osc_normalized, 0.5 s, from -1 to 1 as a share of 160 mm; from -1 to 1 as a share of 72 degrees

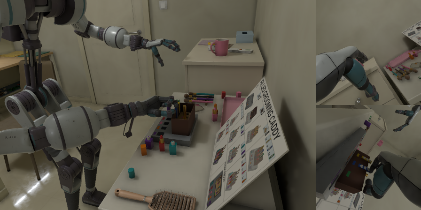R 663 -23 123, 100 -1 1, 1 100 10, 12, tips 24 36 133, 26 82 136, 9 55 93. L 490 498 207, 67 -6 -74, -74 7 -67, 119, tips 22 14 152, 30 -130 154, 6 -130 154. Base. Camera 864 -794 528, -31 84 -44, 95 31 -7

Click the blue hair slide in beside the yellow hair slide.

[-0.039, 0.001, 0.092, -0.002, 0.004, 0.007, 0.81, 0.000, 0.000, 0.000, -0.001, -0.007, -0.001, 0.000, 0.000, 0.000, 0.000, 0.000, 0.000, 0.000, 0.000, 0.000, -1.00, 0.000, 0.000, 0.000, 0.000, 0.000, 0.000, 0.000, 0.000, 0.000, 0.000, 0.000, 0.000]
